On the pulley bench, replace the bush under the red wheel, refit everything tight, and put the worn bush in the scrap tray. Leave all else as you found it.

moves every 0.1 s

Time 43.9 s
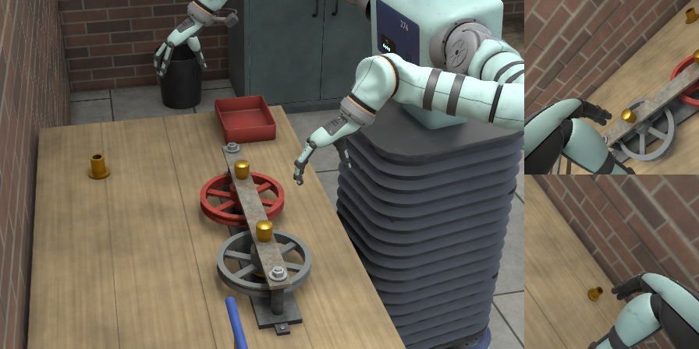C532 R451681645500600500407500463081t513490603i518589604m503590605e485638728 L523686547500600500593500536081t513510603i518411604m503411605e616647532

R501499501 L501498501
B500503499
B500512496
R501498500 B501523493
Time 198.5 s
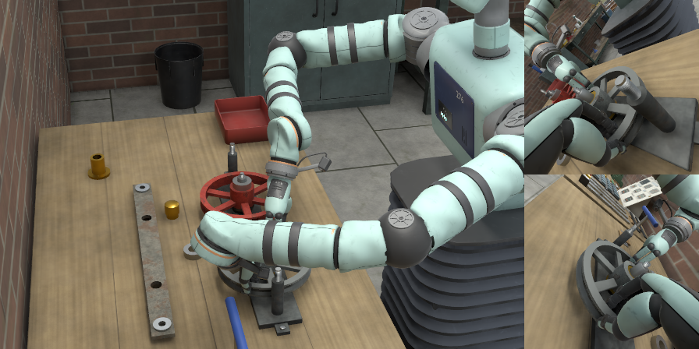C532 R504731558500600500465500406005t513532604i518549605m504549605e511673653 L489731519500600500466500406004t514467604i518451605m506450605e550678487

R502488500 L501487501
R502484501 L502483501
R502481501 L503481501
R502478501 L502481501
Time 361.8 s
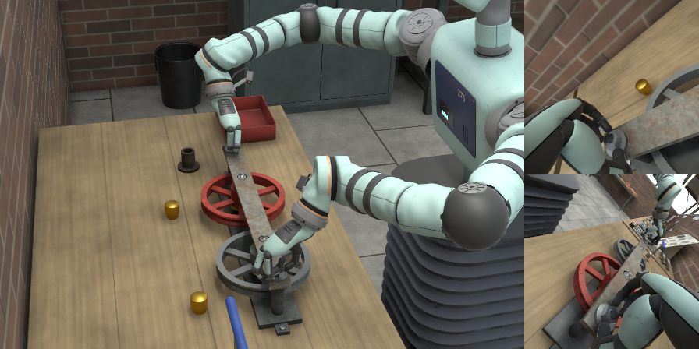C532 R479717620500600500535500406016t514520591i514559591m506537563e525671690 L502718511500600501578499562015t514480590i514440591m506464562e570654467

R502498500501444500500 L501498500499444500500
R502498499501455500500 L502498500499455499500
R501498499501477500500 L501497500498477499500
hold
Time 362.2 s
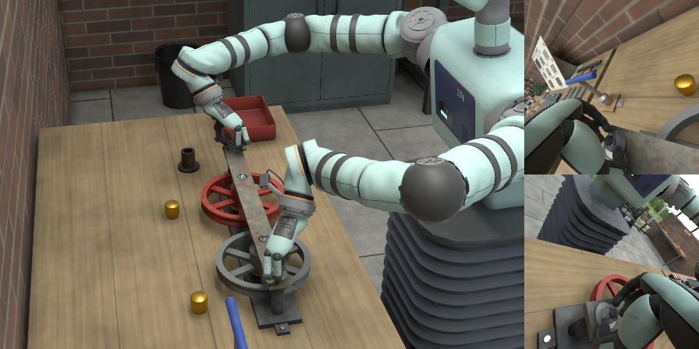C532 R479717619500600500577499436016t514520591i514559591m506537563e517671676 L502717511500600500537500593015t514480590i514440591m506464562e557650478

hold
L502498500
hold
hold
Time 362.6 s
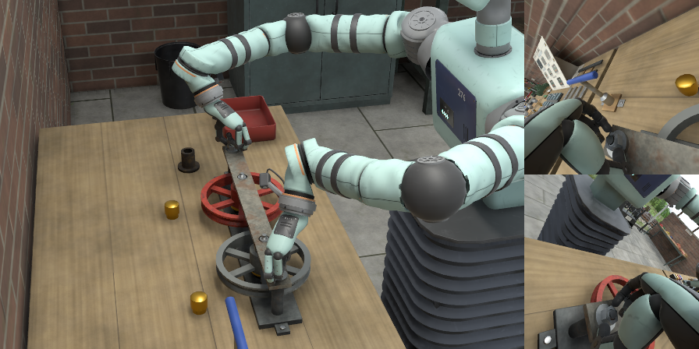C532 R479717620500600500577500436016t514520591i514559591m506537563e517671676 L503717511500600500538500593015t514480590i514440591m506464562e557650478

R501499501
R501499501
hold
hold
R501498500500501500500t500502500i500498501 L501499500500501500500t500499500i500502500
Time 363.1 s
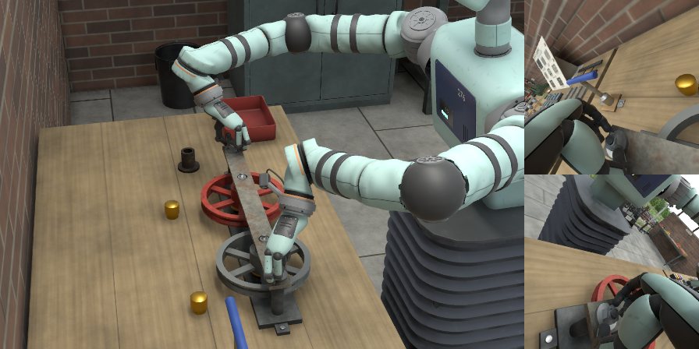C532 R479717620500600500577500436016t514520591i514559591m506537563e517671676 L502717511500600500538500593015t514480590i514440591m506464562e557650478

R501498500500502500500t500505500i500495501 L501499500500502500500t501496500i501505500
R502499500500504500500 L501498500500504500500
R502499500500507501500i501495500 L501498500500507500500t500496500i500505500
R501499500500515501500 L502498500500515500500i500503500
